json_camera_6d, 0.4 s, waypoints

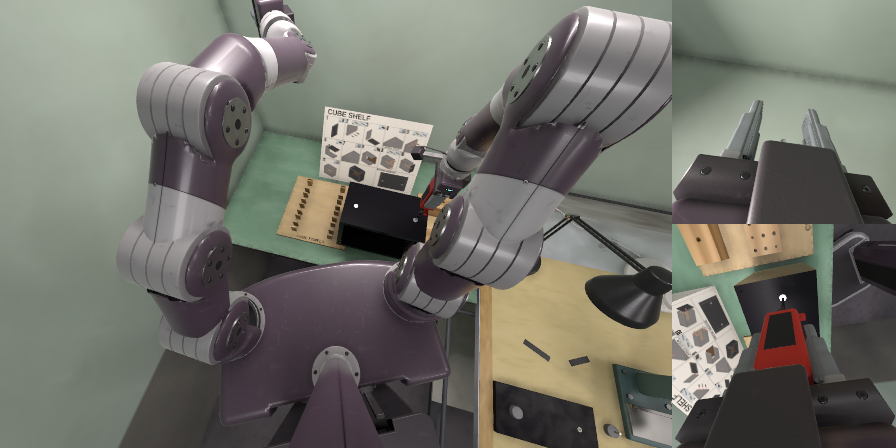R 261 -76 673, -4 40 92, -24 89 -40, 46. L -176 -489 537, -45 -82 35, -5 42 91, 48. Base. Camera 1757, 0 -41 -91
{"right": {"position": [0.261, -0.076, 0.673], "rotation": [0.971, 0.232, -0.057, -0.235, 0.887, -0.397], "gripper": 0.046}, "left": {"position": [-0.176, -0.489, 0.537], "rotation": [0.893, -0.391, 0.224, -0.046, 0.416, 0.908], "gripper": 0.048}, "base": [0.000, 0.000, 0.000]}

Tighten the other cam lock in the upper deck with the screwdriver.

{"right": {"position": [0.259, -0.072, 0.680], "rotation": [0.971, 0.232, -0.056, -0.235, 0.888, -0.395], "gripper": 0.036}, "left": {"position": [-0.177, -0.488, 0.537], "rotation": [0.893, -0.392, 0.223, -0.045, 0.415, 0.909], "gripper": 0.048}, "base": [0.000, 0.000, 0.000]}
